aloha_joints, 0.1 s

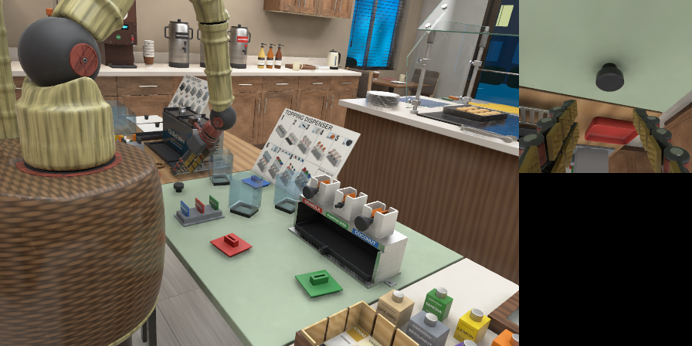R joints -17 42 28 96 80 39 20, 503 327 856, -10 62 -78, -98 -19 -2, 60. Torso joints 331. Base. Camera -195 -728 1337, 67 65 -36, 72 -69 8
[-0.296, 0.738, 0.484, 1.668, 1.402, 0.688, 0.357, 0.46, 0.331, 0.000, 0.000, 0.000]

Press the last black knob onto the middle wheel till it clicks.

[-0.302, 0.779, 0.494, 1.633, 1.430, 0.707, 0.348, 0.46, 0.331, 0.000, 0.000, 0.000]
